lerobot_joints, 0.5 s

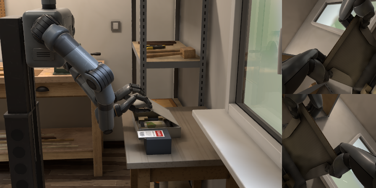R joints 50 30 -118 83 -57 -99 120, 501 -28 148, 94 -6 -34, 34 33 88, 2, tips 15 36 122, 24 57 124, 6 52 124, -13 51 119. L joints -5 39 -52 91 -105 -67 117, 471 163 150, 91 25 -33, -39 24 -89, 2, tips 15 -38 122, 25 -58 123, 6 -54 123, -13 -53 121. Torso joints 809. Base. Camera 445 -1736 699, 1 96 -27, 100 -1 0
{"right_j1.pos": 50.5, "right_j2.pos": 29.8, "right_j3.pos": -117.5, "right_j4.pos": 83.3, "right_j5.pos": -56.6, "right_j6.pos": -99.0, "right_j7.pos": 120.1, "right_grip.pos": 2, "right_thumb_x.pos": 14.9, "right_thumb_y.pos": 36.0, "right_thumb_z.pos": 122.5, "right_index_x.pos": 24.4, "right_index_y.pos": 57.3, "right_index_z.pos": 123.7, "right_middle_x.pos": 5.6, "right_middle_y.pos": 51.8, "right_middle_z.pos": 124.1, "right_ring_x.pos": -12.9, "right_ring_y.pos": 50.7, "right_ring_z.pos": 119.4, "left_j1.pos": -4.7, "left_j2.pos": 39.4, "left_j3.pos": -52.4, "left_j4.pos": 90.8, "left_j5.pos": -104.8, "left_j6.pos": -67.4, "left_j7.pos": 117.0, "left_grip.pos": 2, "left_thumb_x.pos": 15.5, "left_thumb_y.pos": -37.9, "left_thumb_z.pos": 121.7, "left_index_x.pos": 24.5, "left_index_y.pos": -58.0, "left_index_z.pos": 123.0, "left_middle_x.pos": 5.6, "left_middle_y.pos": -53.7, "left_middle_z.pos": 123.1, "left_ring_x.pos": -13.1, "left_ring_y.pos": -53.2, "left_ring_z.pos": 121.0, "t1.pos": 809.3, "forward.pos": 0.0, "left.pos": 0.0, "turn_left.pos": 0.0}

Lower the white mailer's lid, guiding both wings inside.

{"right_j1.pos": 43.1, "right_j2.pos": 24.6, "right_j3.pos": -113.1, "right_j4.pos": 73.2, "right_j5.pos": -64.0, "right_j6.pos": -98.8, "right_j7.pos": 120.0, "right_grip.pos": 0, "right_thumb_x.pos": 15.6, "right_thumb_y.pos": 52.2, "right_thumb_z.pos": 116.7, "right_index_x.pos": 24.5, "right_index_y.pos": 51.4, "right_index_z.pos": 121.9, "right_middle_x.pos": 5.6, "right_middle_y.pos": 39.7, "right_middle_z.pos": 117.6, "right_ring_x.pos": -13.2, "right_ring_y.pos": 50.4, "right_ring_z.pos": 119.3, "left_j1.pos": -4.5, "left_j2.pos": 39.3, "left_j3.pos": -53.7, "left_j4.pos": 84.7, "left_j5.pos": -109.3, "left_j6.pos": -72.6, "left_j7.pos": 122.5, "left_grip.pos": 0, "left_thumb_x.pos": 13.5, "left_thumb_y.pos": -52.0, "left_thumb_z.pos": 116.6, "left_index_x.pos": 23.5, "left_index_y.pos": -47.1, "left_index_z.pos": 119.0, "left_middle_x.pos": 5.6, "left_middle_y.pos": -48.6, "left_middle_z.pos": 120.6, "left_ring_x.pos": -13.2, "left_ring_y.pos": -53.2, "left_ring_z.pos": 121.0, "t1.pos": 808.6, "forward.pos": -0.1, "left.pos": 0.0, "turn_left.pos": 0.0}
